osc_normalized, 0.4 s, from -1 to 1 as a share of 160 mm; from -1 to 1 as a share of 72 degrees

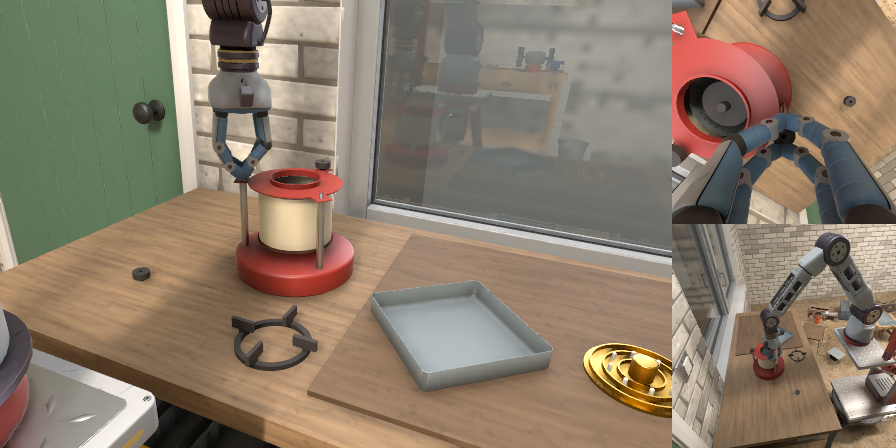R 752 81 184, 0 1 -100, -66 76 0, 0, tips 19 -1 145, 18 6 146, -18 1 145, -18 -6 146. Camera 119 -330 402, 86 33 -39, 38 -93 4

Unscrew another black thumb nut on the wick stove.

[-0.003, -0.001, 0.002, 0.000, -0.005, 0.371, 0.87, 0.000, -0.126, 0.027, 0.000, 0.144, 0.039, 0.000, 0.158, 0.043, 0.000, -0.144, 0.045]
